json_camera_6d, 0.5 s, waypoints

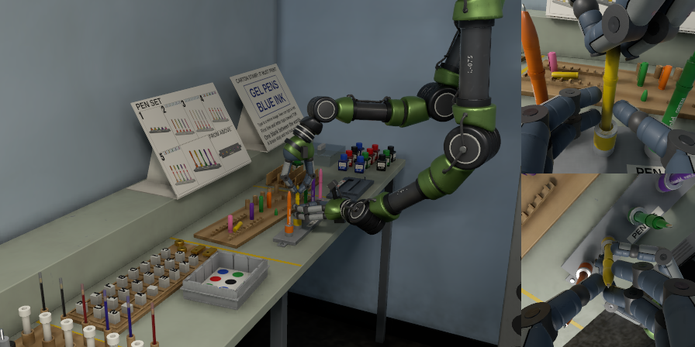R 107 42 1721, 1 95 30, 93 -11 34, 1, tips 0 -11 145, 12 12 147, -12 2 143. L 115 102 1743, -88 3 47, 45 -27 85, 10, tips 0 13 145, 12 -14 146, -12 -13 146. Base. Camera 1545, 0 -95 -30
{"right": {"position": [0.107, 0.042, 1.721], "rotation": [-0.358, -0.275, 0.892, 0.934, -0.113, 0.340], "gripper": 0.001, "thumb": [0.000, -0.011, 0.145], "index": [0.012, 0.012, 0.147], "middle": [-0.012, 0.002, 0.143]}, "left": {"position": [0.115, 0.102, 1.743], "rotation": [-0.159, -0.962, -0.224, 0.448, -0.272, 0.851], "gripper": 0.010, "thumb": [0.000, 0.013, 0.145], "index": [0.012, -0.014, 0.146], "middle": [-0.012, -0.013, 0.146]}, "base": [0.000, 0.000, 0.000]}

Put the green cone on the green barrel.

{"right": {"position": [0.107, 0.042, 1.721], "rotation": [-0.358, -0.275, 0.892, 0.934, -0.113, 0.340], "gripper": 0.016, "thumb": [0.000, -0.017, 0.145], "index": [0.012, 0.017, 0.147], "middle": [-0.012, 0.015, 0.146]}, "left": {"position": [0.114, 0.102, 1.743], "rotation": [-0.157, -0.962, -0.225, 0.446, -0.272, 0.853], "gripper": 0.019, "thumb": [0.000, 0.019, 0.146], "index": [0.012, -0.018, 0.147], "middle": [-0.012, -0.018, 0.146]}, "base": [0.000, 0.000, 0.000]}
